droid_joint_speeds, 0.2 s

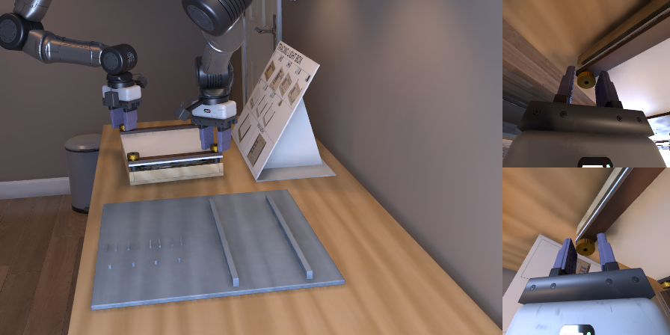R joints 57 34 -116 107 44 -61 -137, 317 -147 77, 0 0 -100, -75 66 0, 36. L joints -38 10 -32 123 -12 -85 79, 99 108 77, -1 0 -100, 73 -69 0, 36. Torso joints 641. Base. Camera 167 -1682 521, 14 94 -31, 99 -16 -3

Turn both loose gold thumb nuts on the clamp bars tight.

[0.01, 0.00, 0.00, 0.01, 0.01, -0.01, -0.02, 1.00, -0.01, 0.00, -0.02, -0.01, -0.05, 0.01, 0.01, 1.00, 0.000, 0.000, 0.000, 0.00]
